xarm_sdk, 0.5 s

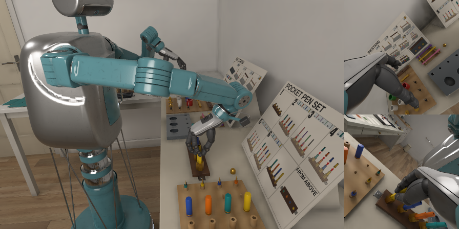R 475 -284 75, -8 -1 -100, -100 -2 8, 3, tips 15 38 124, 23 49 123, 7 62 126. L 409 237 225, 0 0 -100, -100 0 0, 96, tips 15 12 123, 21 -106 124, 4 -106 125. Base. Camera 388 -909 492, 0 92 -40, 100 -3 -7
right.set_servo_cartesian([474.6, -283.8, 74.5, 175.1, -0.6, -88.8])
right.set_gripper_position(23)
right.move_thumb(14.6, 37.7, 123.5)
right.move_index(23.0, 48.9, 123.4)
right.move_middle(6.7, 61.7, 126.0)
left.set_servo_cartesian([409.1, 237.5, 224.9, -180.0, 0.1, -90.0])
left.set_gripper_position(850)
left.move_thumb(15.2, 12.0, 123.1)
left.move_index(21.2, -105.7, 124.2)
left.move_middle(4.1, -106.2, 125.3)
base.move(0.0, 0.0, 0.0)

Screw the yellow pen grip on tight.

right.set_servo_cartesian([473.3, -280.9, 75.4, 175.3, -0.2, -88.5])
right.set_gripper_position(83)
right.move_thumb(14.6, 33.7, 123.9)
right.move_index(23.6, 52.5, 123.7)
right.move_middle(5.8, 66.2, 126.2)
left.set_servo_cartesian([408.7, 238.1, 225.0, -180.0, 0.1, -90.0])
base.move(-0.1, 0.0, 0.0)
